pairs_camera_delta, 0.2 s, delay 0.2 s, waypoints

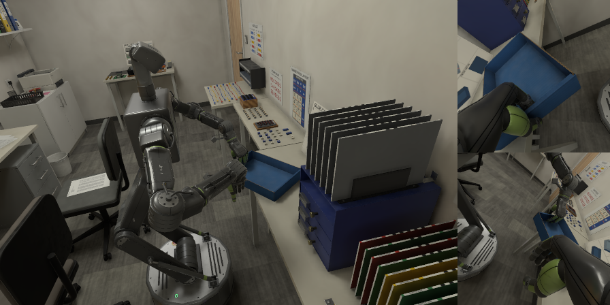R 20 178 1112, 10 85 52, -7 -51 86, 32, tips 15 23 124, 21 70 126, 4 71 125, -13 71 122, -27 73 109. L 55 71 1479, 7 84 54, -66 -37 66, 3, tips 15 -36 125, 21 -55 126, 4 -54 125, -12 -52 122, -28 -51 110. Base. Camera 834, -10 -86 -50

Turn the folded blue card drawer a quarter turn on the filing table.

R: position x=+1 y=+0 z=+0 rotation rx=-0.1 ry=-0.4 rz=-0.3 grip=-1 thumb thumb_x=+0 thumb_y=+0 thumb_z=+0 middle middle_x=+0 middle_y=+0 middle_z=+0 ring ring_x=+0 ring_y=+0 ring_z=+0 little little_x=+0 little_y=+0 little_z=+0 | L: position x=-20 y=+27 z=-42 rotation rx=-2.1 ry=-15.2 rz=-9.0 grip=-3 thumb thumb_x=+2 thumb_y=-20 thumb_z=-7 index index_x=-1 index_y=+10 index_z=-4 middle middle_x=+0 middle_y=+4 middle_z=-2 ring ring_x=+0 ring_y=+2 ring_z=-1 little little_x=+0 little_y=+0 little_z=+0 | base forward=+0 left=+0 turn_left=+0.0
